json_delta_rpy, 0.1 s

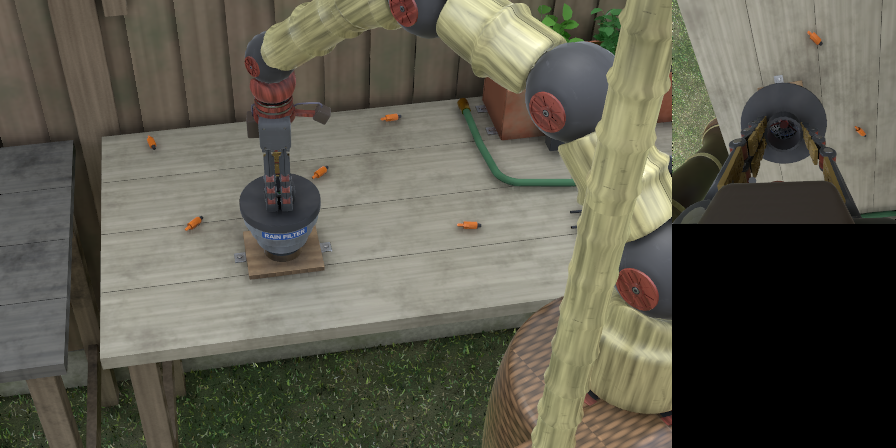R 734 165 160, 0 0 -100, 89 -46 0, 54. Camera -471 724 1316, 64 -36 -68, -49 -87 -1

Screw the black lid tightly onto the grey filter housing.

{"arm": {"position": {"x": 0.0, "y": 0.1, "z": 0.0}, "rotation": {"roll": -0.1, "pitch": 0.0, "yaw": -9.7}, "grip": 0.30}}
